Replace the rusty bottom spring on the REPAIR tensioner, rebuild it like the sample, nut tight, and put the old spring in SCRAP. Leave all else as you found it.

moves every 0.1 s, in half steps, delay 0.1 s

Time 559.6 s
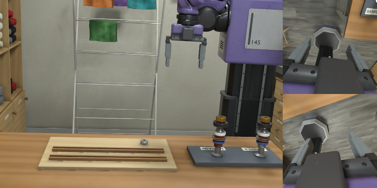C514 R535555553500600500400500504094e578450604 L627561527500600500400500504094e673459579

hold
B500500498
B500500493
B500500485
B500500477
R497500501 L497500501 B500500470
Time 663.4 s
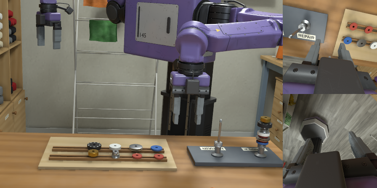C514 R412555626500600500427500569094e479450637 L530583494501600500400501494048e611518519

L405570513
L437570508
L467556504
L488532501
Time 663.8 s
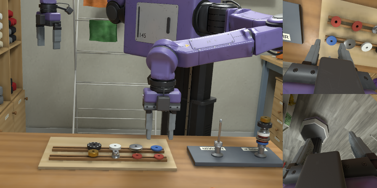C514 R412555626500600500427500569094e479450637 L514596496501600500400501494048e595521511

hold
hold
hold
hold
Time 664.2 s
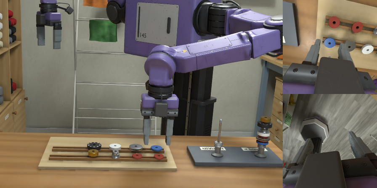C514 R413555626500600500427500569094e479450637 L514598496500600500400500494048e593522510

L500516500
L502530501
L502528501
hold
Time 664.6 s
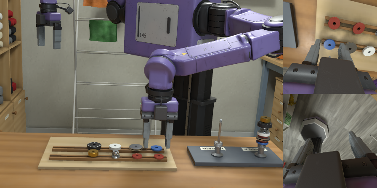C514 R413555626500600500427500569094e479450637 L514601496500600500400500494048e593522510

hold
hold
L500500500500500500460
L500500500500500500460
L500500500500500500460
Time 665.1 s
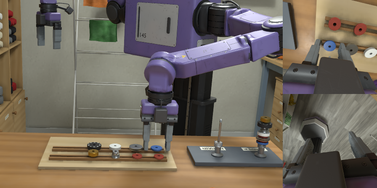C514 R413555626500600500427500569094e479450637 L514602496500600500400500494041e593523510

hold
L500496500
L502472501
L506446501
L528420498
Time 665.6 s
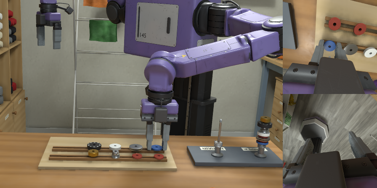C514 R413555626500600500427500569094e479450637 L514602496500600500400500494031e593522510

L552412493
L580414489
L596422488
L605428488
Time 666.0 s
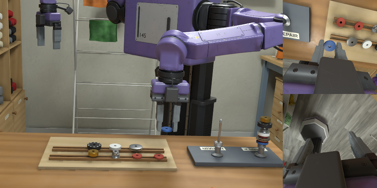C514 R412555626500600500427500569094e479450637 L521586495499600500400499494031e603518514

L608434487
L612448487
L612468487
L592498488e556506555
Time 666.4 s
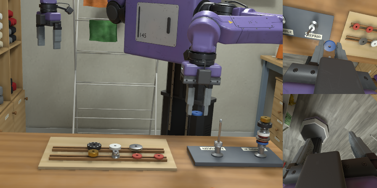C514 R413555626500600500427500569094e479450637 L541574493499600500400499494031e619518525

L564520490
L533524496
hold
L502504501
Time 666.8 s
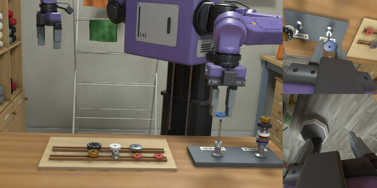C514 R413555626500600500427500569094e479450637 L554575491500600500400500494031e626519534

hold
hold
L500506500
L500514500
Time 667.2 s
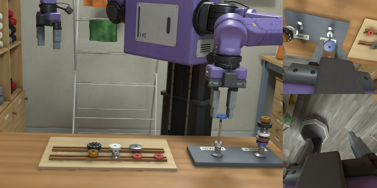C514 R413555626500600500427500569094e479450637 L554576491500600500400500494031e627519534

L500520500
L500522500
L500516500
hold
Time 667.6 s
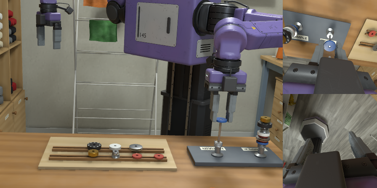C514 R413555626500600500427500569094e479450637 L554579491500600500400500494031e626519534

hold
hold
L500522500
L500544500
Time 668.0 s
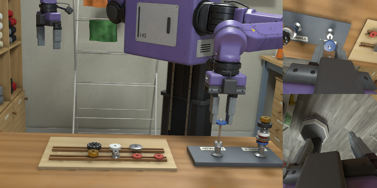C514 R413555626500600500427500569094e479450637 L554580491500600500400500494031e626519534

L500562500
L500560500
L499548502
L499530502
